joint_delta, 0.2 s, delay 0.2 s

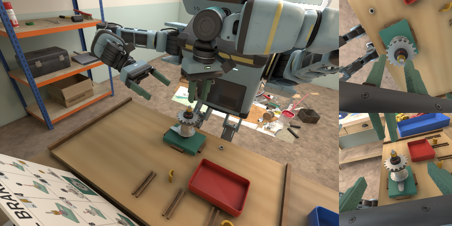R joints 127 66 -95 123 -29 40 -65, 421 -110 198, -3 94 -34, 100 3 0, 110. L joints 154 19 -98 105 -58 86 136, 408 31 210, -1 1 -100, 80 -60 -1, 34. Torso joints 361. Base. Camera 874 201 495, -70 -40 -59, -53 84 6

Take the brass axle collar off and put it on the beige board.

L473471484491471471512500 B500500500
